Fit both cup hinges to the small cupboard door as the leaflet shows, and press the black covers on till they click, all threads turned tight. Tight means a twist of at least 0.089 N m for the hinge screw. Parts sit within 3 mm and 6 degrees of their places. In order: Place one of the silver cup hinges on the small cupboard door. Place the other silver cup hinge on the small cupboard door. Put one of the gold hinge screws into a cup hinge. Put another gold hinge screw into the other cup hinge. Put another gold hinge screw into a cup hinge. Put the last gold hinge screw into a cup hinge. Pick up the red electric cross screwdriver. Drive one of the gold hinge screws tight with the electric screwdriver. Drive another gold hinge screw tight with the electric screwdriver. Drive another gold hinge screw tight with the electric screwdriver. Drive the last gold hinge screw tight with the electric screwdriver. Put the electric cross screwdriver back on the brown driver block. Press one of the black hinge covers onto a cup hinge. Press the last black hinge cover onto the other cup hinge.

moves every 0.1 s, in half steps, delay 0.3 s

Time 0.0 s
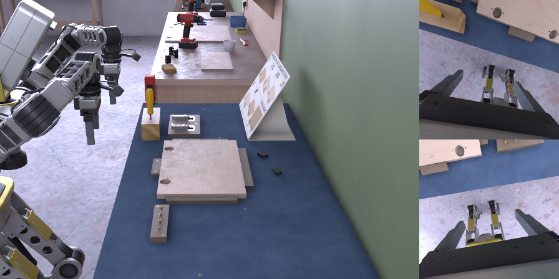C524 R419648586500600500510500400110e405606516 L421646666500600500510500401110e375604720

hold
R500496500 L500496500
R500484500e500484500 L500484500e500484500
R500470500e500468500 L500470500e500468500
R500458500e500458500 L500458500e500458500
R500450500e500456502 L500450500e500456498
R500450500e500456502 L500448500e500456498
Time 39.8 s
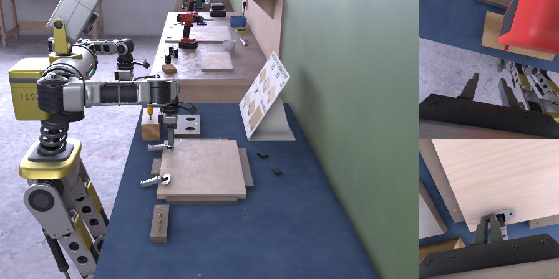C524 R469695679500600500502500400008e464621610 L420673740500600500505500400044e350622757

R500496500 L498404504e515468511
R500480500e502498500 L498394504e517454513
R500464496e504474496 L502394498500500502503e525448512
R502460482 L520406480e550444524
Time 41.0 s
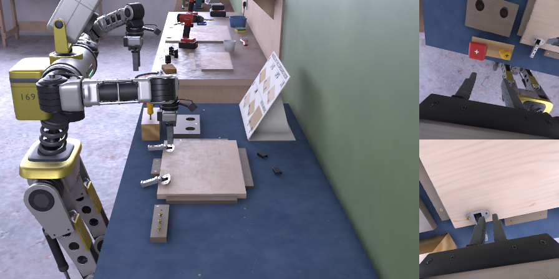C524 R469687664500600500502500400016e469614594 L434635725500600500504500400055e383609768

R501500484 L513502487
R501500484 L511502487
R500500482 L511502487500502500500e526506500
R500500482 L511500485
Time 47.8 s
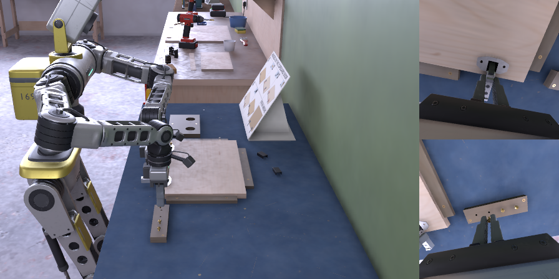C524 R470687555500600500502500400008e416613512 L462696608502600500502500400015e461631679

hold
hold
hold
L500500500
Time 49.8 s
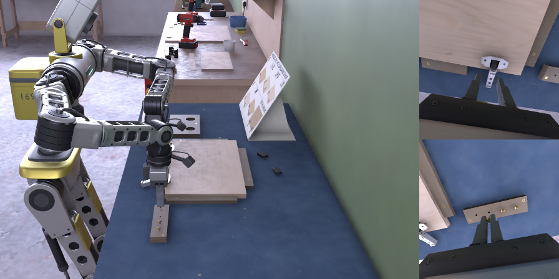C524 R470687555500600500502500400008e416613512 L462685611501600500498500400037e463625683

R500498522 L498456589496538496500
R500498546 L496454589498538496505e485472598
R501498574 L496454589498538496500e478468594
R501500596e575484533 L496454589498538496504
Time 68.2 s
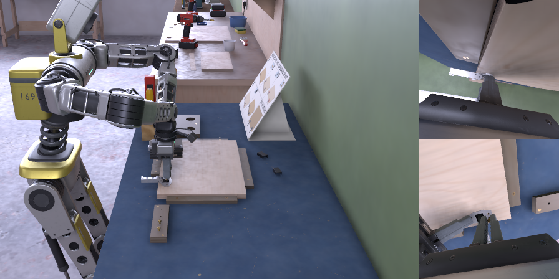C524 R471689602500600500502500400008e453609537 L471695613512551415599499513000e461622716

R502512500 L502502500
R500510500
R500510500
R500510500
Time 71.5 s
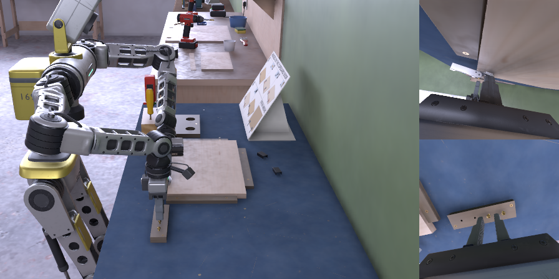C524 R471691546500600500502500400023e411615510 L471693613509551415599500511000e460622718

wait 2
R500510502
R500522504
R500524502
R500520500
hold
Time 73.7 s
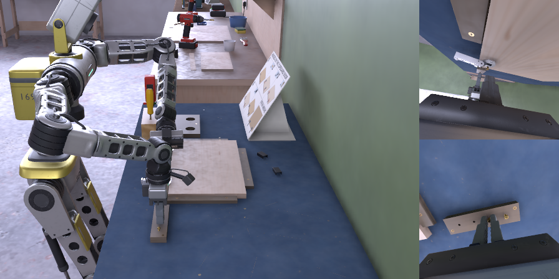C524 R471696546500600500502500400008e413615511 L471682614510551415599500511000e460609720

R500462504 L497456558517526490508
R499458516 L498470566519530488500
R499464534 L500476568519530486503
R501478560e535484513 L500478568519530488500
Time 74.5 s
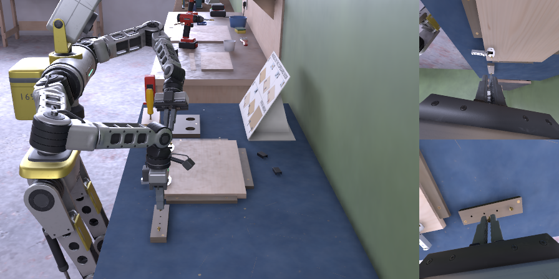C524 R471687556500600500502499400008e419612513 L470661637492569428596487477011e447603741

R500500612 L502476568519530486503
R502500610 L502476568521530486500
R500502610 L502478568521530488503
R500502610 L504476568521530488500e483476508
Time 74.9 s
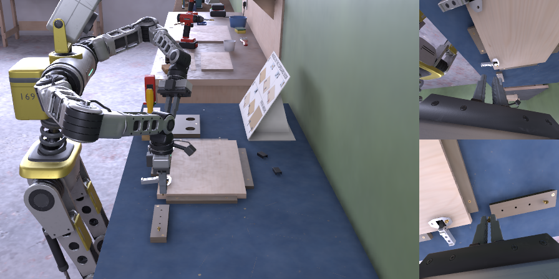C524 R471687576500600499502499400008e433610519 L470656650485579440589484456014e443600744

R499504604 L504474570521530488503e482474506
R499510584 L502474570521530488500e483480508
R501510558 L504476570521530488500e483484510
R501508530 L504476568521530486500e481484510
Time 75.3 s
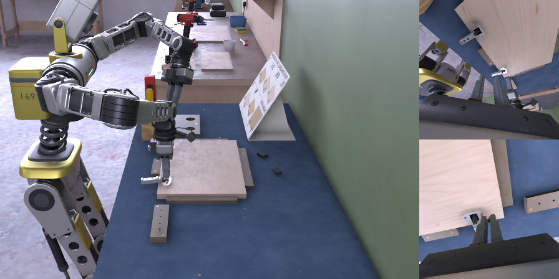C524 R471687600500600499502499400008e452608535 L471651665482588457575484435020e439596747

L504474568521530486505e479484510
L504474568521530488500
L506474568521528488500
L505478562517526490500
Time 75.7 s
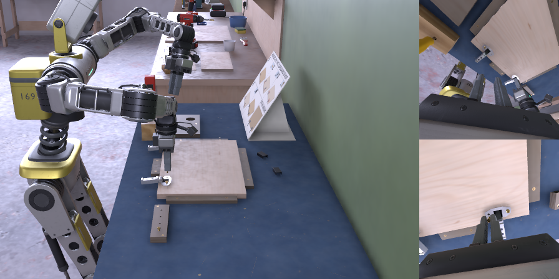C524 R471689614500600500502500400008e460610547 L472645682484596477554489417028e433591750

L504482550515522491500
L502488528510512495500
L501496508504504498503
hold
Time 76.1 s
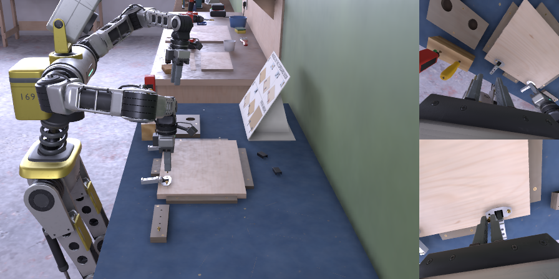C524 R471689614500600500502500400008e460610547 L473639696489599493535498406028e429590752

hold
hold
L500500500
hold
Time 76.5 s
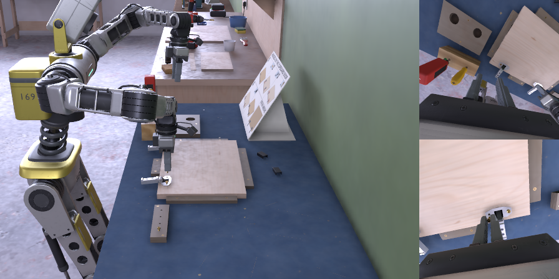C524 R471689614500600500502500400008e460610547 L473638699491600497532500405031e429590753

hold
R500510500
R500520502
R500520502
R500514500
R500512498
R500512500
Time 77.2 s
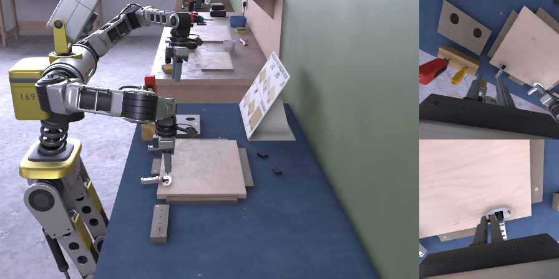C524 R471692614500600500502500400008e460612548 L473638699491600497532500405031e429590753

R500512500
R500510500
hold
hold
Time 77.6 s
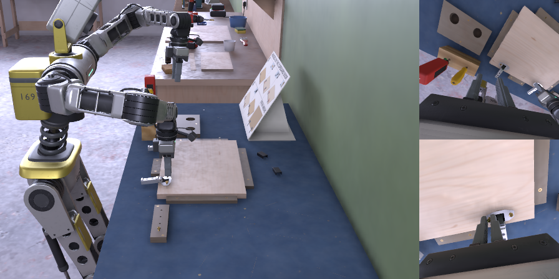C524 R471695614500600500502500400008e461613548 L473638699491600497532500405031e429590753

hold
R500504500500500500510 L495498510498514498503
R500504500500500500508 L492496521498528496506
L491496529495534494500
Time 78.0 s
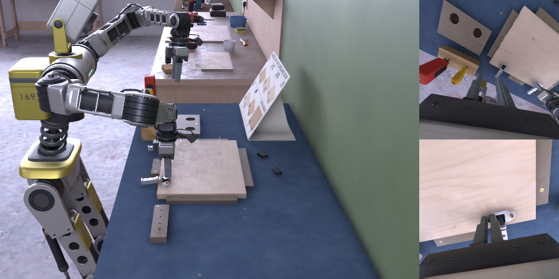C524 R471695614500600500502500400008e461613548 L473638699491600497532500405031e429590753

R500496500 L489496529495536494504
R500480500e500482500 L486496527495538494500e470508519
R502464498 L488496527497538494504
R501462484 L489494529497536492500
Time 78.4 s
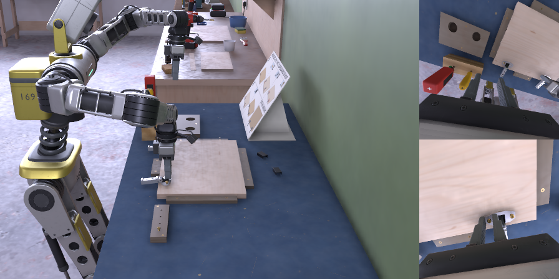C524 R471696614500600500502500400016e461614548 L471638703493600496512497401041e425592756

R499468464 L489494529495536494504
R499482440 L488494527495538494500
R499494422500500502503 L488496527495538494504
R502500405 L488496527495536494500
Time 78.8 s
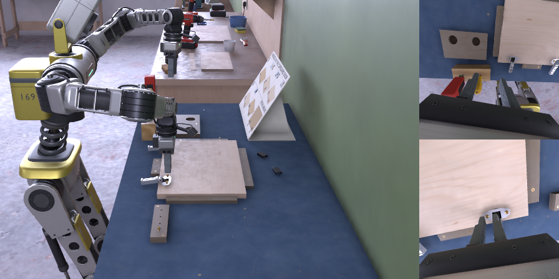C524 R471689612500600500502500400016e459609546 L469637709497600494484494402049e419595760

R501502396 L488496527497536494504
R498504392e419502429 L488496527497538494500
R499504394 L488494527495538494504
R501502394 L488494527495536494500
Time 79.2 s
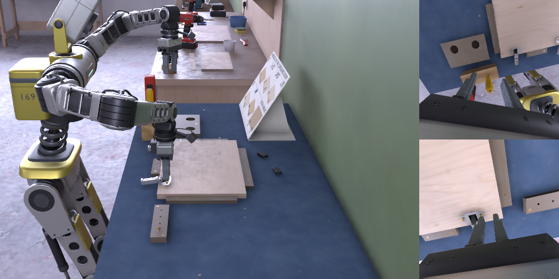C524 R471687591500600500502500400019e444609528 L466635716500600491453492412057e411600764

R501502394498500500503 L486496527495536494504
R501502394 L488496527497538492500
R501504394 L488496527497538492504
R499506394 L488494527495536494500
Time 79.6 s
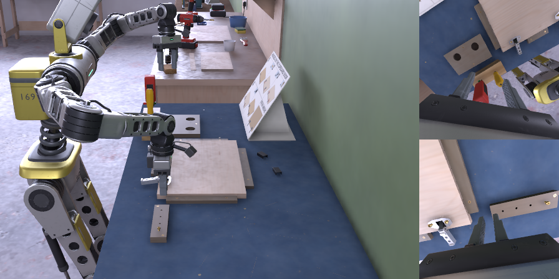C524 R471688570500600500502500400020e430610518 L464634721501599488433492426065e407603766

R499508400 L486494527495536494503
R499512420 L486496527495538494500
R499514446 L488496527497538494504
R502510472 L489496529497536494500
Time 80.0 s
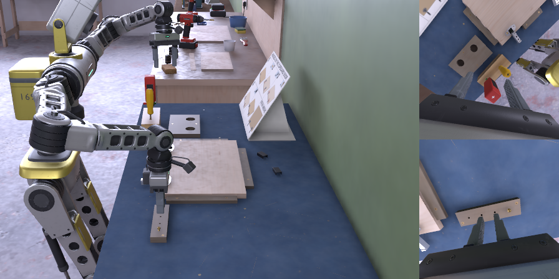C524 R471689547500600500502500400022e413614511 L461633727503599484415494448072e401606767

L486496527495536494504
L486494525495536494500
L490494523497532494500
L493498515498520496500
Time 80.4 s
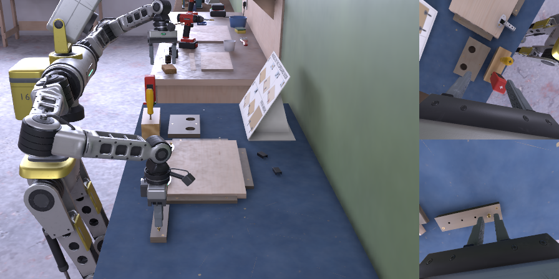C524 R471691537500600500502500400022e407616510 L458632733502598481403497474080e397609768

hold
L500500500
hold
hold
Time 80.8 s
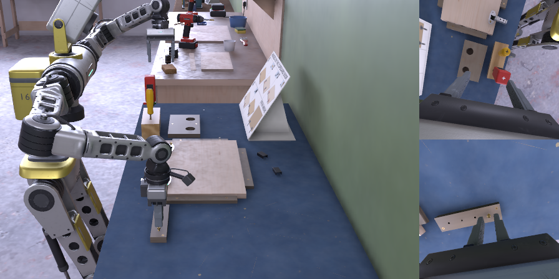C524 R471691537500600500502500400022e407616510 L456632737502597478400500493080e394611769

R500512502
R500522502
R500524500
R500520500
R500512500
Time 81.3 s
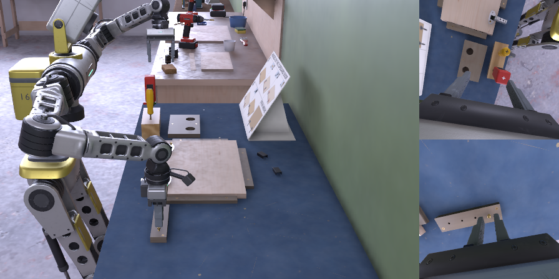C524 R471693537500600500502500400022e408616510 L456632737502598478400500493080e394611769

hold
hold
R500498500500500500478
hold
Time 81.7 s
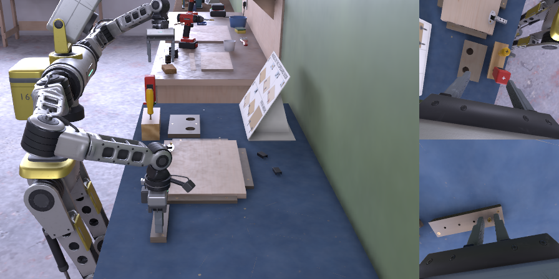C524 R471696537500600500502500400022e409616510 L456632737502598478400500493080e394611769

R500500500
hold
hold
hold
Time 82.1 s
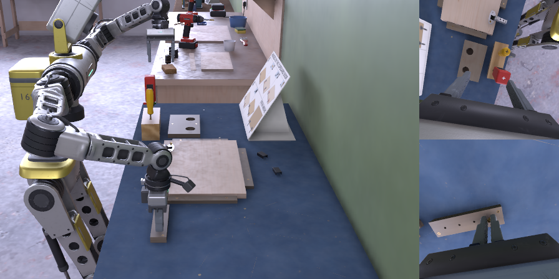C524 R471696537500600500502500400008e409616510 L456631737502598478400500493080e394611769

R500480500
R500462502
R499458516
R499464536
R499478560500500500500
R501492578e541486510
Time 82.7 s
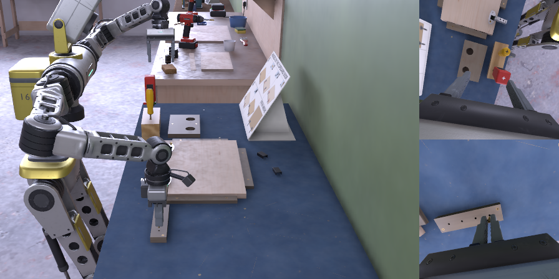C524 R471691538500600500502500400008e408616510 L456631737502598478400500493080e394611769

R498500595e558480517
R499500606e572478524
R500500610e581482531
R500498612e586484541
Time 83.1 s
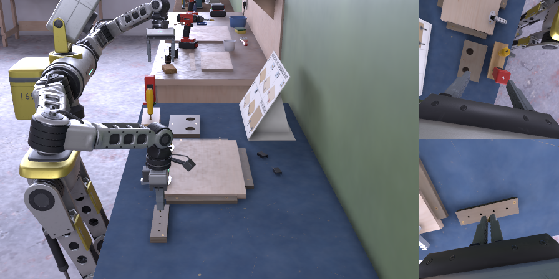C524 R471687552500600499502499400008e413614511 L456631737502598478400500493080e394610769

R498500613e589484550
R498500613e590488562
R498500615e589494572
R498502613e583496579
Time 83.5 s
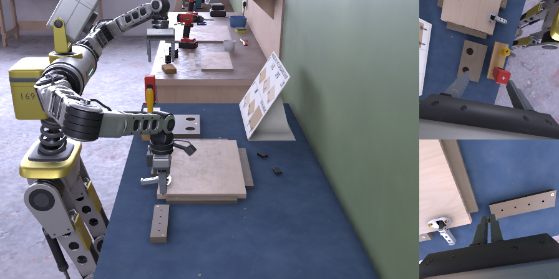C524 R471687579500600499502499400008e435609521 L456632737502598478400500493080e394611769

R500500612e576496586
R500500612e568500592
R498500613e561504597
R498500613e551504600
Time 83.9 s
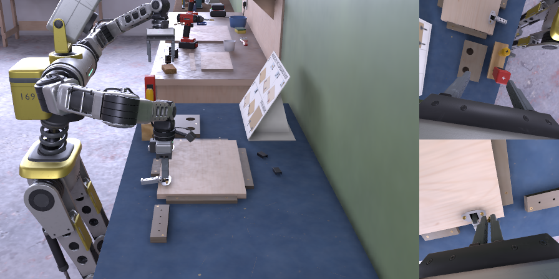C524 R470687601500600499502499400008e450608533 L456631737502598478400500493080e394611769

R500500612
R500500612
R500498612
R498500611
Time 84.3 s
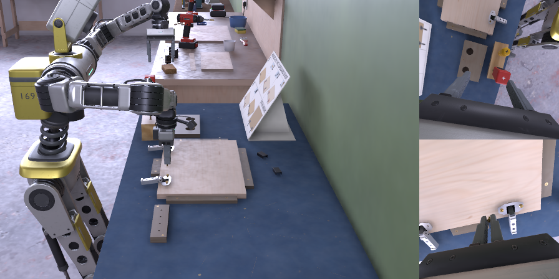C524 R470687625500600499502499400008e464608555 L456632737502598478400500493080e394610769

R498502611
R499506606
R500510586
R501512560
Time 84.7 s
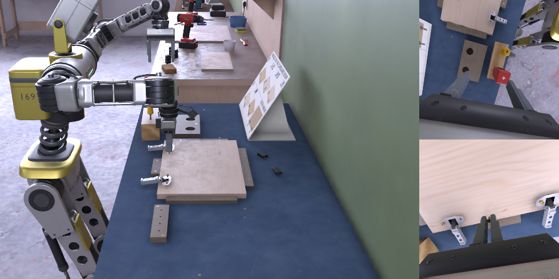C524 R470687653500600499502499400008e469612584 L456631737502598478400500493080e394611769

R501508530
hold
hold
hold
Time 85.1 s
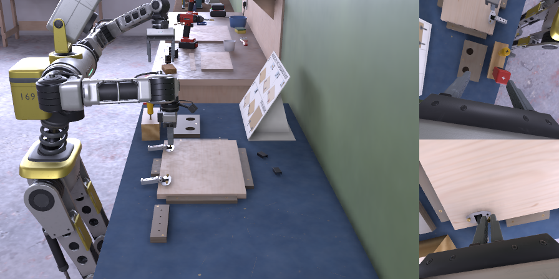C524 R469689667500600499502499400008e468615598 L456632737502598478400500493080e394611769

hold
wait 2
R502510500
R502520500
R500520500
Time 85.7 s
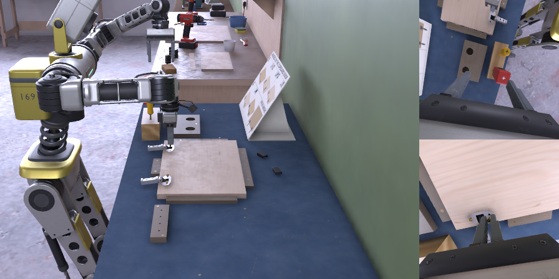C524 R470689667500600500502500400008e468615598 L456632737502598478400500493080e394611769

R498516500
R500512500
R500510500
R500510500
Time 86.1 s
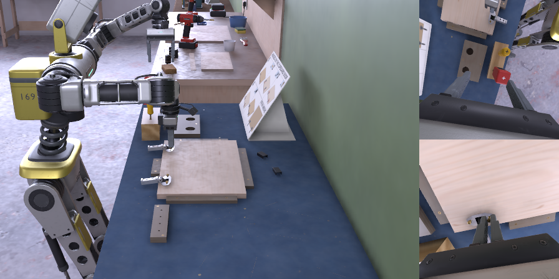C524 R470692667500600500502500400008e468617598 L456632737502598478400500493080e394611769

R500512500
hold
hold
hold
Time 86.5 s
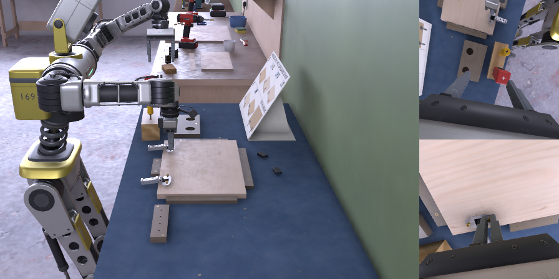C524 R470694667500600500502500400008e468618598 L456631737502598478400500493080e394611769

R500500500
R500488500
R500474498
R498468498
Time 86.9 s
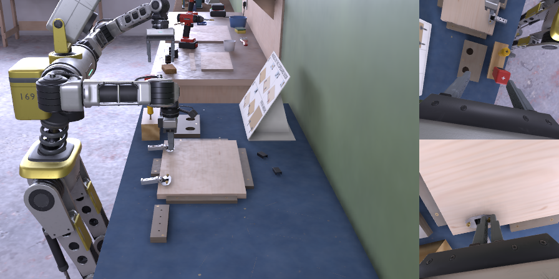C524 R470694667500600500502500400008e468618598 L456632737502598478400500493080e394611769

R498480500
hold
hold
hold
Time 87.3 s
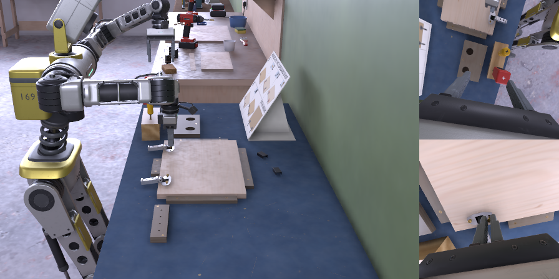C524 R470690667500600500502500400008e468616597 L456631737502598478400500493080e394611769

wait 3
R500510500
R500520500
R500520502
R500514500
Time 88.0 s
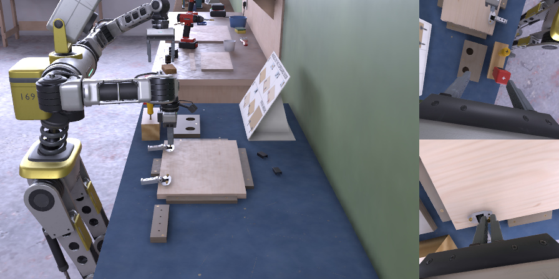C524 R469690667500600500502500400008e468616598 L456631737502598478400500493080e394611769

R500512500
R500512500
R500512500
R500510500
